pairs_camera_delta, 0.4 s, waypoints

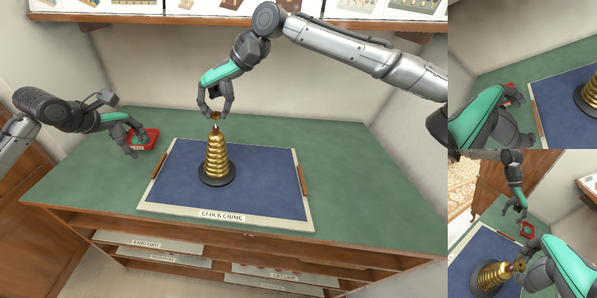R -20 -92 455, 0 74 68, -96 -18 20, 21, tips 14 29 124, 24 65 125, 6 64 125, -10 43 56, -22 42 51. L -247 -11 505, 29 70 65, 5 67 -74, 59, tips 15 -10 124, 24 -84 126, 6 -84 125, -10 -40 66, -21 -39 59. Base. Camera 482, 1 -74 -68

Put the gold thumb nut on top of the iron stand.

R: position x=-1 y=+13 z=+9 rotation rx=-0.4 ry=+0.4 rz=-0.2 grip=-15 thumb thumb_x=+1 thumb_y=+9 thumb_z=-2 index index_x=-1 index_y=-6 index_z=-1 middle middle_x=+0 middle_y=-4 middle_z=-1 ring ring_x=+0 ring_y=-2 ring_z=+1 little little_x=+0 little_y=+0 little_z=+0 | L: position x=+0 y=+0 z=+0 grip=-1 thumb thumb_x=+0 thumb_y=+1 thumb_z=+0 index index_x=+0 index_y=+0 index_z=+0 ring ring_x=+0 ring_y=+0 ring_z=+0 little little_x=+0 little_y=+0 little_z=-1 | base forward=+0 left=+0 turn_left=+0.0
